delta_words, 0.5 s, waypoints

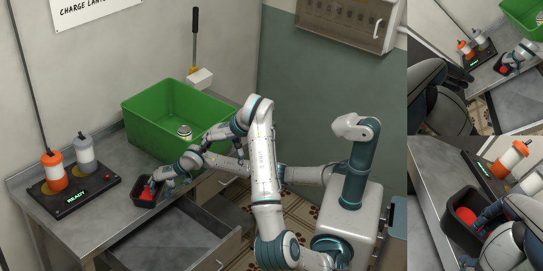R -170 1266 1317, -16 99 0, -98 -16 10, 35, tips 15 23 122, 21 73 123, 4 72 123, -12 73 119, -28 75 108. L 52 859 1053, 0 100 0, 83 0 -56, 93, tips 15 10 122, 21 -103 119, 4 -105 123, -13 -106 119, -28 -102 98. Camera 2205, 0 60 80, 100 0 0

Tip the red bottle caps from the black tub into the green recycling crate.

R right 0 close 15t500509500i500496500m500490500r500490500l500487500 L right 0
